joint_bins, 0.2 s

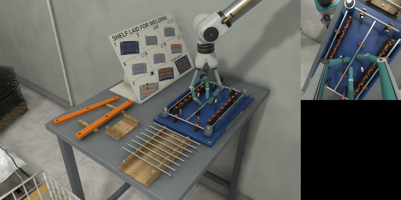R joints 40 110 -77 110 99 -57 41, 217 -653 46, -9 8 -99, 72 -68 -12, 31, tips 0 -9 200, 25 15 200, -24 14 200. Torso joints 433. Base. Camera 468 233 640, -3 -84 -55, -100 5 -3

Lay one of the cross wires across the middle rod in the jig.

128 130 138 139 125 124 172 46 128 128 128 128 128 128 128 128 128 128 128 128 128
